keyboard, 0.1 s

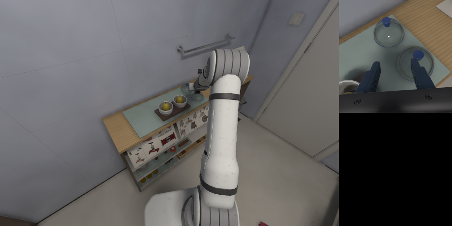R 177 544 804, -5 68 73, 100 0 6, 51. Camera 1472, 0 70 72, 100 0 0

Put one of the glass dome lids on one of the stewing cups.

> d10 f2 w6 k2 q2
